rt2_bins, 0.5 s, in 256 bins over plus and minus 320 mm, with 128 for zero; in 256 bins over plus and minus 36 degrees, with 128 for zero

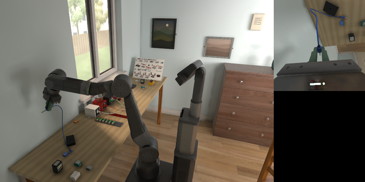R 660 124 338, 41 9 -91, -88 29 -37, 14. Base. Camera -174 841 870, 32 -86 -40, -94 -35 1

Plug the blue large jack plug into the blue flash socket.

0 112 125 152 155 138 65 255 128 128 128
